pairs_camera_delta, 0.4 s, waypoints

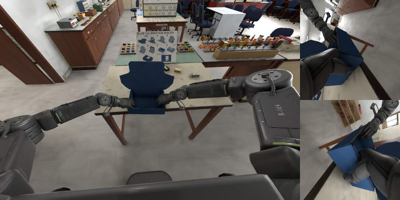R 94 27 710, 4 29 96, -100 5 3, 25, tips 13 20 104, 18 58 105, 4 58 105, -10 58 102, -23 60 91. L -150 53 697, 3 29 96, -100 7 1, 6, tips 11 -41 104, 18 -60 104, 3 -59 105, -11 -61 102, -23 -70 92. Base. Head -4 50. Camera 592, 0 -64 -77

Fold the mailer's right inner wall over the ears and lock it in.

R: position x=+1 y=+0 z=+1 grip=-23 thumb thumb_x=+2 thumb_y=+20 thumb_z=-3 index index_x=+0 index_y=-14 index_z=-4 middle middle_x=+0 middle_y=-13 middle_z=-5 ring ring_x=+0 ring_y=-14 ring_z=-5 little little_x=+0 little_y=-1 little_z=+0 | L: position x=-1 y=+3 z=+4 rotation rx=+0.2 ry=-0.2 rz=+0.1 grip=-6 thumb thumb_x=+3 thumb_y=-7 thumb_z=-2 middle middle_x=+0 middle_y=+5 middle_z=-2 ring ring_x=+0 ring_y=+2 ring_z=-1 little little_x=+0 little_y=+0 little_z=+0 | base forward=+0 left=+0 turn_left=+0.0
